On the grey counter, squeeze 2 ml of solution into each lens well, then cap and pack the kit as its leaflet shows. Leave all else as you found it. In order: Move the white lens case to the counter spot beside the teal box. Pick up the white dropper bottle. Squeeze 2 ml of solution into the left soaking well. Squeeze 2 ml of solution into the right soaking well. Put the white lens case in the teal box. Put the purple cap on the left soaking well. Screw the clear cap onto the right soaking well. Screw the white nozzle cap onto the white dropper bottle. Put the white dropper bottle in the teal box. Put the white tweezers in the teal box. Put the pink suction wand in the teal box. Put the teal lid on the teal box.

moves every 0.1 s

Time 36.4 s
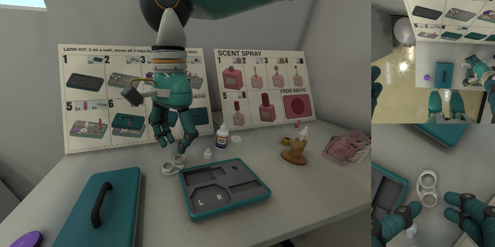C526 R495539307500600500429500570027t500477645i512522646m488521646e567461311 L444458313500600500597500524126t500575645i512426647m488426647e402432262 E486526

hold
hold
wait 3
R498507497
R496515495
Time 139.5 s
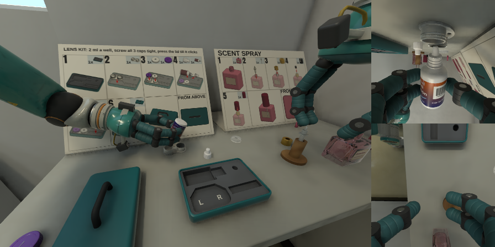C526 R559521295500600500472500596032t500475645i512524647m488524647e627444271 L494538319596527511489500599026t500522645i512479646m488479646e411464275 E486526

hold
hold
hold
hold
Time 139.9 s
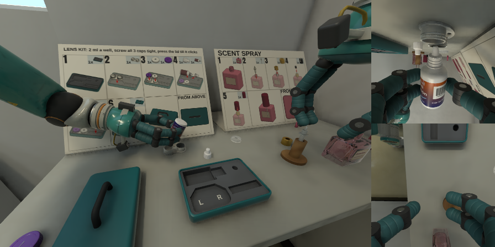C526 R559521295500600500472500596032t500475645i512524647m488524647e627444271 L494538319596527511489500599026t500522645i512479646m488479646e411464275 E486526

hold
hold
hold
hold
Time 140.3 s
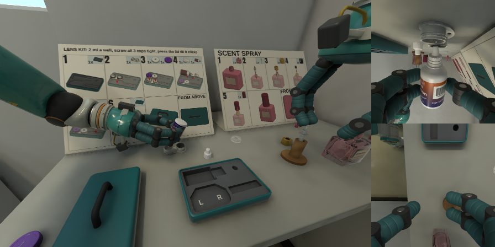C526 R559521295500600500472500596032t500475645i512524647m488524647e627444271 L494538319596527511489500599026t500522645i512479646m488479646e411464275 E486526

hold
hold
hold
hold
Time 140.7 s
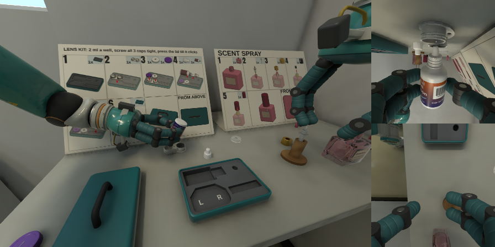C526 R559521295500600500472500596032t500475645i512524647m488524647e627444271 L494538319596527511489500599026t500522645i512479646m488479646e411464275 E486526

hold
hold
hold
hold
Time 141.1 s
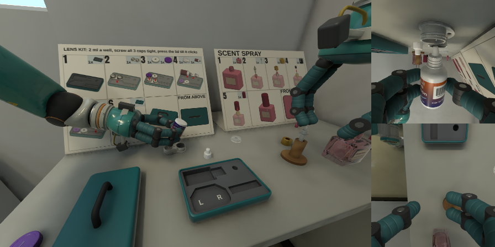C526 R559521295500600500472500596032t500475645i512524647m488524647e627444271 L494538319596527511489500599026t500522645i512479646m488479646e411464275 E486526

hold
hold
hold
hold
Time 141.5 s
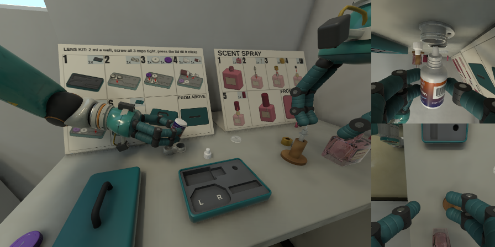C526 R559521295500600500472500596032t500475645i512524647m488524647e627444271 L494538319596527511489500599026t500522645i512479646m488479646e411464275 E486526

hold
hold
hold
hold
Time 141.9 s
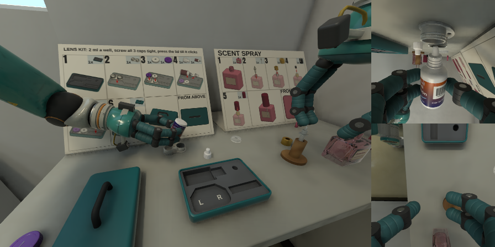C526 R559521295500600500472500596032t500475645i512524647m488524647e627444271 L494538319596527511489500599026t500522645i512479646m488479646e411464275 E486526

hold
hold
hold
hold
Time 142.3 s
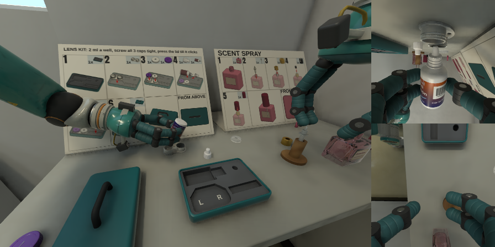C526 R559521295500600500472500596032t500475645i512524647m488524647e627444271 L494538319596527511489500599026t500522645i512479646m488479646e411464275 E486526

hold
hold
hold
hold
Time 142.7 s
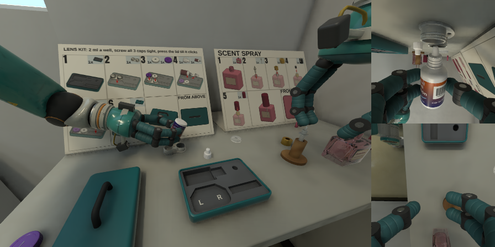C526 R559521295500600500472500596032t500475645i512524647m488524647e627444271 L494538319596527511489500599026t500522645i512479646m488479646e411464275 E486526

hold
hold
hold
hold
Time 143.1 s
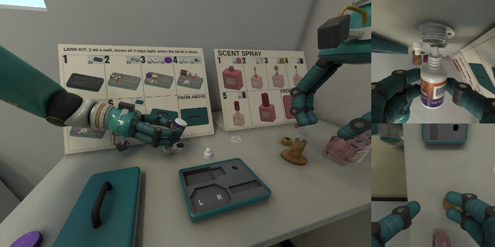C526 R559521295500600500472500596032t500475645i512524647m488524647e627444271 L494538319596527511489500599026t500522645i512479646m488479646e411464275 E486526

hold
hold
hold
hold
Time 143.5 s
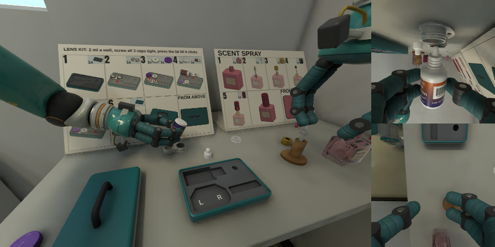C526 R559521295500600500472500596032t500475645i512524647m488524647e627444271 L494538319596527511489500599026t500522645i512479646m488479646e411464275 E486526

hold
hold
hold
hold
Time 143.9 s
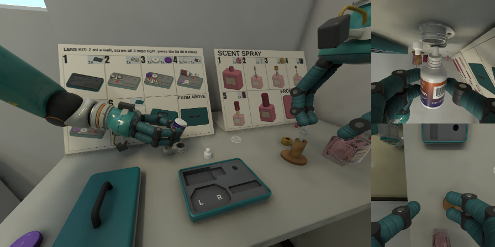C526 R559521295500600500472500596032t500475645i512524647m488524647e627444271 L494538319596527511489500599026t500522645i512479646m488479646e411464275 E486526

hold
hold
hold
hold
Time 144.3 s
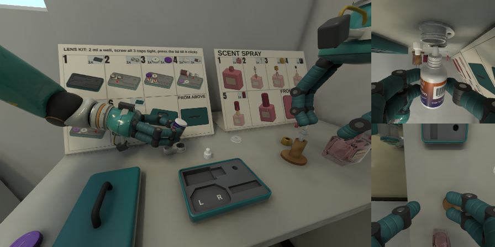C526 R559521295500600500472500596032t500475645i512524647m488524647e627444271 L494538319596527511489500599026t500522645i512479646m488479646e411464275 E486526

hold
hold
hold
hold
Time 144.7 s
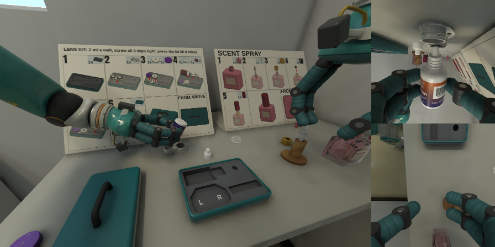C526 R559521295500600500472500596032t500475645i512524647m488524647e627444271 L494538319596527511489500599026t500522645i512479646m488479646e411464275 E486526

hold
hold
hold
hold
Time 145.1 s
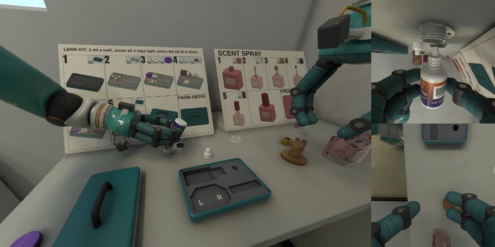C526 R559521295500600500472500596032t500475645i512524647m488524647e627444271 L494538319596527511489500599026t500522645i512479646m488479646e411464275 E486526

hold
hold
hold
hold
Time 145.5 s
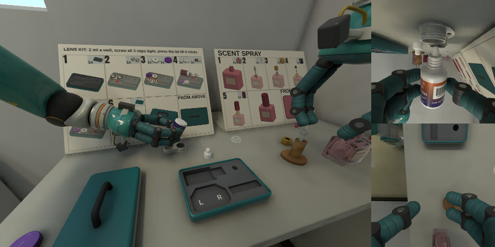C526 R559521295500600500472500596032t500475645i512524647m488524647e627444271 L494538319596527511489500599026t500522645i512479646m488479646e411464275 E486526

hold
hold
hold
hold
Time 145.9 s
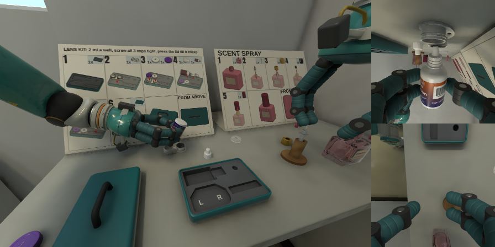C526 R559521295500600500472500596032t500475645i512524647m488524647e627444271 L494538319596527511489500599026t500522645i512479646m488479646e411464275 E486526

hold
hold
hold
hold
